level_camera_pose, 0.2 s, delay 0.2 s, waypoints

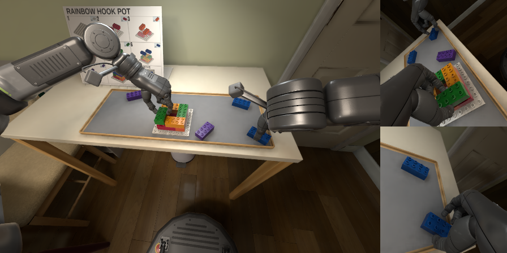R 213 342 234, 0 100 0, 65 0 76, 24, tips 15 20 124, 15 75 126, 7 43 74, -10 40 66, -21 39 59. L -103 315 305, -1 100 -2, -99 0 13, 15, tips 15 -26 124, 15 -68 125, 7 -45 63, -11 -43 56, -22 -42 51. Base. Head 6 39. Camera 1198, -2 80 60, 100 3 0
R553585309500600500565500576024t500500500i500500500m500500500r500500500l500500500 L474579326499600498401500513015t500500500i500500500m500500500r500500500l500500500 B500500500 E500500

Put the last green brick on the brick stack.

R553587309500600500565500576025t500501500m500500499r500501498 L474581327500600498401500513000t501485496i502515496l501502501 B499500500
